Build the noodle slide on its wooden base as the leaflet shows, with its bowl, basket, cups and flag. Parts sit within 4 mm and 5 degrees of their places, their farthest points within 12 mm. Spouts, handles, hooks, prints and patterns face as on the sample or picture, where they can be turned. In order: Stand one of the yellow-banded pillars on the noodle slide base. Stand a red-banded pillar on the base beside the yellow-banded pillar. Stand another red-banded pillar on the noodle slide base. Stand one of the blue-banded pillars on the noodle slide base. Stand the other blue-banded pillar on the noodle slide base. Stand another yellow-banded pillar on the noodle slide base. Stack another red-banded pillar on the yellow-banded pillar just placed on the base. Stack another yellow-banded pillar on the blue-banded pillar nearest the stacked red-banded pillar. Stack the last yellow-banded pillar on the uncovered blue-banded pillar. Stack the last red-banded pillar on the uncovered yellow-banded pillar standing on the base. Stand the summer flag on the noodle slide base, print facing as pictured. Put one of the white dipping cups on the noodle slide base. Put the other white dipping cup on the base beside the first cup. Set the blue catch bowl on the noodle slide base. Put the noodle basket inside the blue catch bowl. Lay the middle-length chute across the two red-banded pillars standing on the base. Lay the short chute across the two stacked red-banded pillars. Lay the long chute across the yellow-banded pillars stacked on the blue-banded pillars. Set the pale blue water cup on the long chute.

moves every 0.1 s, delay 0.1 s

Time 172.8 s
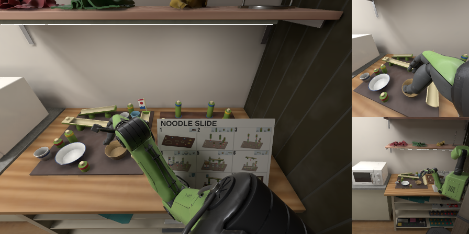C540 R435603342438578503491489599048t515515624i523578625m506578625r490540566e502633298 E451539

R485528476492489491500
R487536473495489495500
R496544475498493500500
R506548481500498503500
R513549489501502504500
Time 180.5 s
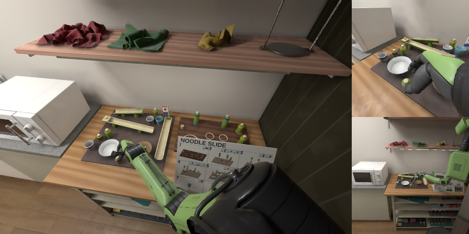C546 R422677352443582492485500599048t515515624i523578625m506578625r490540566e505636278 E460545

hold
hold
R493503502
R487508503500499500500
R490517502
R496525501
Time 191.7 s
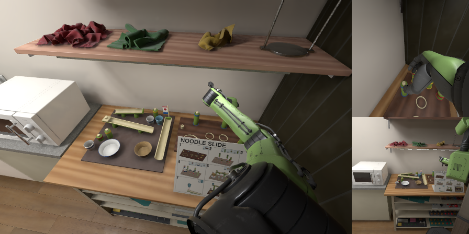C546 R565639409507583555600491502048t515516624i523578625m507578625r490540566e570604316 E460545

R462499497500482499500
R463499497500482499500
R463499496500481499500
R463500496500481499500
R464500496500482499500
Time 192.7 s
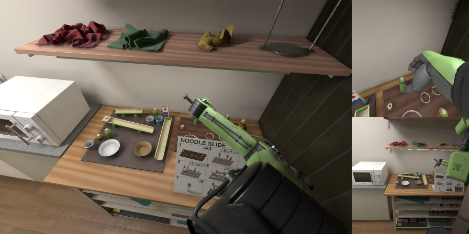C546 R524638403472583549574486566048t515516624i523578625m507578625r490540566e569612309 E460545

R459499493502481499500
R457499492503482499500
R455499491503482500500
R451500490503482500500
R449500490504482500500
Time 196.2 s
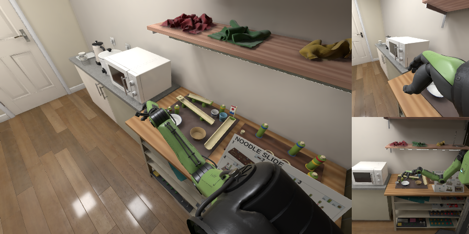C545 R455637390445579527510474596048t515516624i523578625m507578625r490540566e527630301 E460545

B516500510
B530500521
R494503504 B542501531
B552501540
B557502543
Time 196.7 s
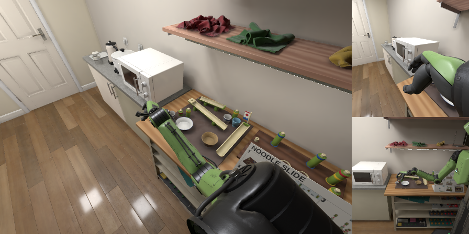C545 R455637390445579527510474596048t515516624i523578625m507578625r490540566e529630299 E460545

B558502544
B555502541
B548501535
B537501527
B524500518
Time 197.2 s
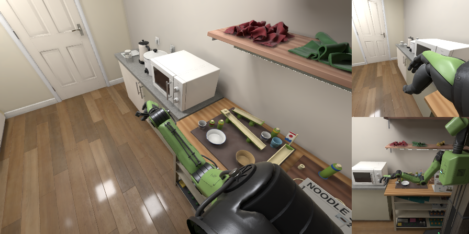C546 R456638390445580526510475596048t515516624i523578625m507578625r490540566e529630298 E460545

R504498497 B510500507
B502500495
B503500484
B507500472
B510500462
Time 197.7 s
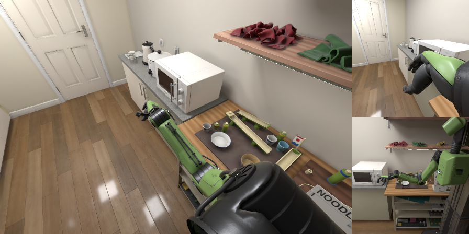C545 R455637391445579527510474596048t515516624i523578625m507578625r490540566e526630302 E460545

R498502503 B513500453
R501500500 B516499445
B518499438
B519499433
R500500501500500500500 B520499428
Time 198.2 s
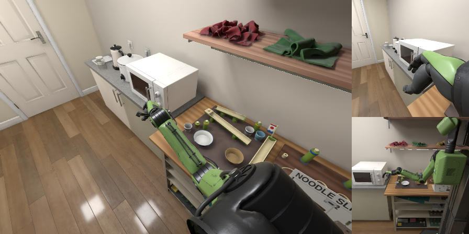C545 R456637390445579527510474596048t515516624i523578625m507578625r490540566e527630301 E460545

B521499424
B521498422
R501500500 B521498422
B521498424
B521498428
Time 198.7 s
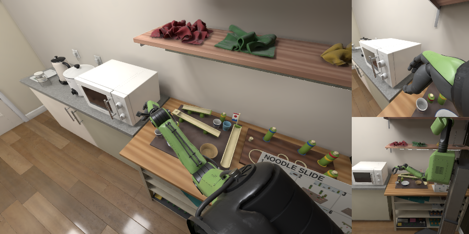C546 R456638390445579527510474596048t515516624i523578625m507578625r490540566e525630301 E460545

B520499432
B518499438
B516499443
B513499450
R500499499 B511499460
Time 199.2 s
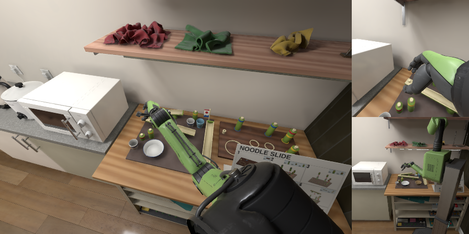C546 R456638390445579527510474596048t515516624i523578625m507578625r490540566e527630301 E460545

B508499470
B505500481
R499499500 B502500492
R499499499
hold
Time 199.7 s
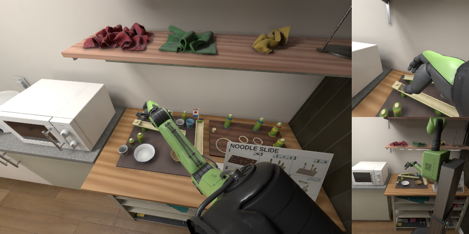C546 R456638390445579527510475596048t515516624i523578625m507578625r490540566e527630301 E460545

hold
hold
hold
R500503500e500503500
R500510500e500510500
R500517500e500517500
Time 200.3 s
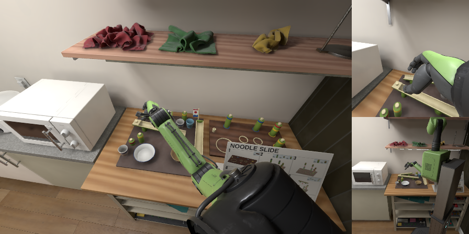C545 R456638390445579527510474596048t515516624i523578625m507578625r490540566e527631301 E460545

R499523500e500521499
R499528500e500522498
R500525499e500522499
R500522499e500522499
R500521500e500521500
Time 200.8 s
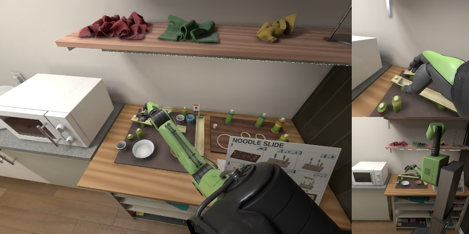C546 R456639390445579526509475596048t515516624i523578625m507578625r490540566e527632300 E460545

R500521500e500521500
R499520500e500521500
R499516500e499520501
R500509500e499515501
R500503500
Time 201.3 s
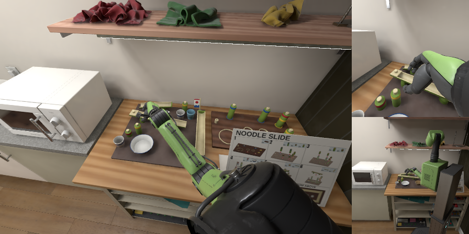C546 R455638390445579526510475596048t515516624i523578625m507578625r490540566e527630301 E460545

hold
hold
hold
hold
R490501499501497500500
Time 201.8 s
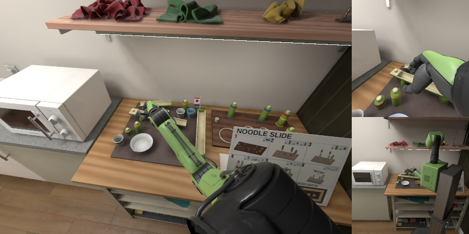C546 R456637390445579527510474596048t515516624i523578625m507578625r490540566e527630301 E460545

R479501499502495500500
R474502499502495500500
R476506498502495500500
R484511498502496500500
R493514499
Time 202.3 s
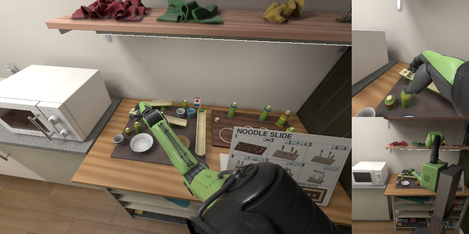C546 R445640390443579525501471596048t515516624i523578625m507578625r490540566e518630300 E460545

R498510499500499500500
hold
hold
hold
R500510500
R500520500
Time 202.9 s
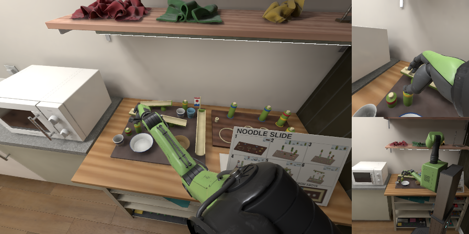C546 R444643389443578524500471596048t515516624i523578625m507578625r490540566e518631299 E460545

R500526500500499500500
R499527500
R500524500
R500520500500499500500
R500516500
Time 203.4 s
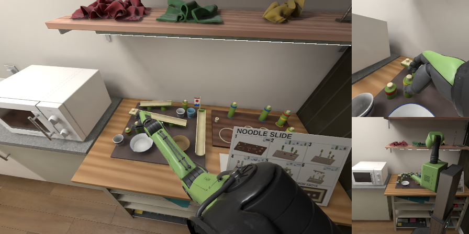C546 R444655389443578523499471596048t515516624i523578625m507578625r490540566e518632297 E460545

R500512499
R500506499
hold
hold
Rt500508500i500492500m500492500
Rt500512500i500488500m500488500
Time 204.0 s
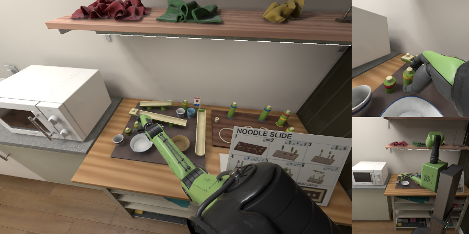C546 R444661389442578523498471596047t515516624i523578625m507578625r490540566e518632297 E460545

Ri500488500m500488500
Ri500498500m500495500
Rt501503499i500498499m500499499
Rt501511497i499495498m499497498r500500498
Rt502518496i499490498m499493497r500500497
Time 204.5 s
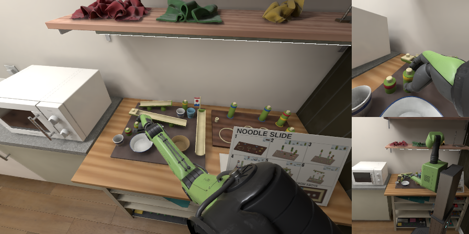C546 R443660389442578523498471596033t515522625i524571626m507569626r490540566e518632297 E460545

Rt502520495i499490498m499492497
Ri499489497m500491497r500500497
Ri499488497r500500497
Rt501519495
Ri498489498r500500497
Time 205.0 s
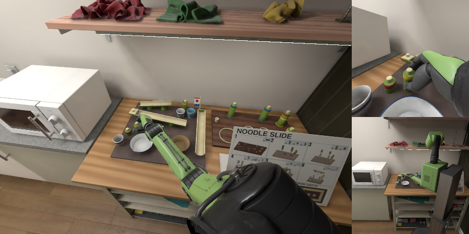C546 R444661389442579523498471596030t515524624i524569625m506568625r490540562e518632297 E460545

hold
Rr500501497
R500496501
R500489501
R501481500500501500500t502520495r500501499
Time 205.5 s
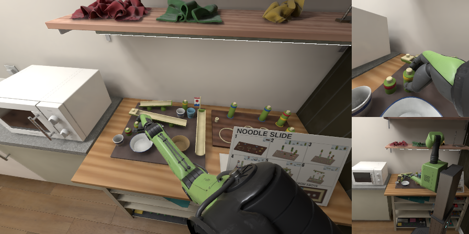C546 R444658389443579523499471596030t514524624i524569626m506568625r490541557e518632297 E460545

R502475500
R505467500500502500500
R509459500500503500500r499501499
R516456501500504501500
R523456502500506501500
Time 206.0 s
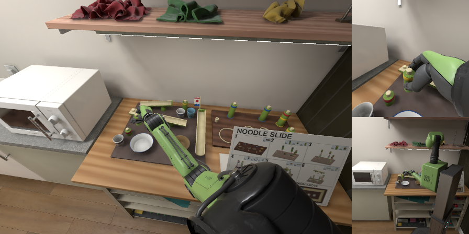C546 R447642389443578525502471596030t514524624i524569626m506568625r490543556e520631299 E460545

R531460503500507500500
R538465503501508500500
R543473504501510500500
R547480504500511500500
R549485505499512500500
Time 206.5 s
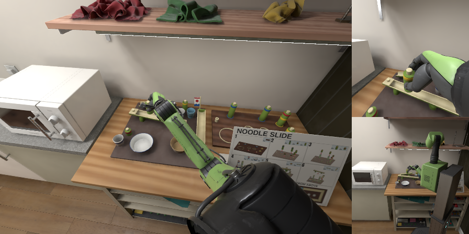C546 R470622392448578536520470593030t514524624i524569626m506568625r489543556e538627306 E460545

R551490505499513500500
R551493505499514500500
R551493505499514499500
R551493506499515499500
R551493506499517499500
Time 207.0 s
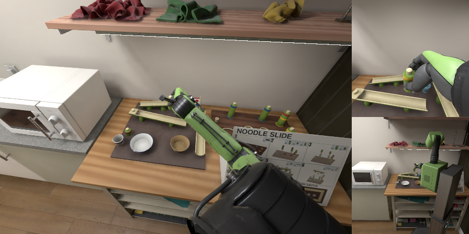C546 R495618395458579546541471586030t514524624i524569626m506568625r489543556e558619310 E460545

R550493506499518499500
R547494507500518499500
R545495507500518499500
R544496507500518499500
R542497506500519500500
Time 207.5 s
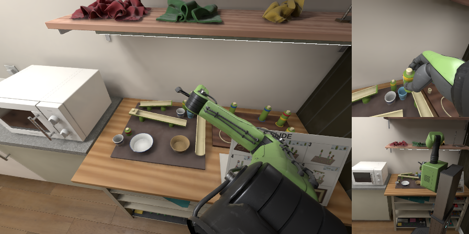C546 R522615400477579556568472568030t514524624i524569626m506568625r489543556e574605313 E460545

R541497506500519500500
R541498507500518499500
R541499507500518499500
R542499506501518499500
R542499506501518499500
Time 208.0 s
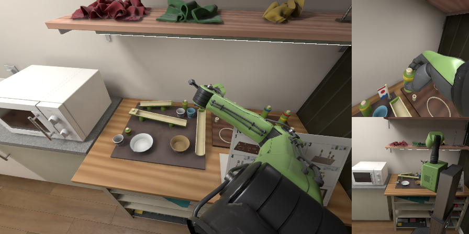C546 R548614404500579562588471537030t514524624i524569626m506568625r489543556e580595315 E460545

R543500506500519500500
R544501507500519500500
R546502507501518499500
R549502506501518499500
R550503506500517499500
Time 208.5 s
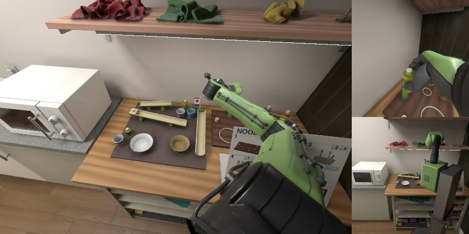C546 R574616409522578559595470504030t514524624i524569626m506568625r489543556e580592318 E460545

R550504505500516500500
R550505505500515500500i499489497m500492498
R551507504500513500500
R551508504500510500500
R551507504500508500500
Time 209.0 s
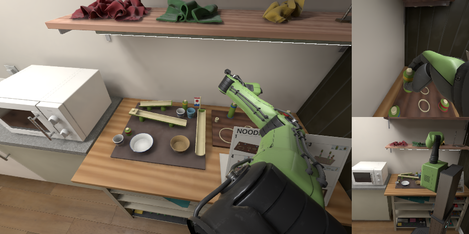C546 R602619412536579551593471480030t514524624i524568625m507568625r489543556e579589320 E460545

R552507504500505500500
R551508503
R548509502500499500500
R542508502501497499500
R532508501501495499500
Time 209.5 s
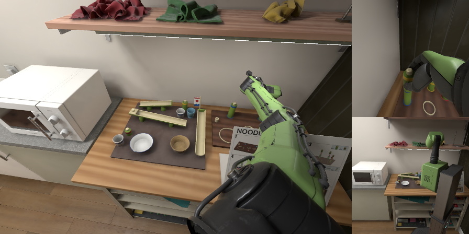C546 R629624413537579550593471477030t514523624i524568625m507568625r489543556e578586322 E460545

R520511501500495500500t503521494
R509510501500496500500
R502505500
hold
hold
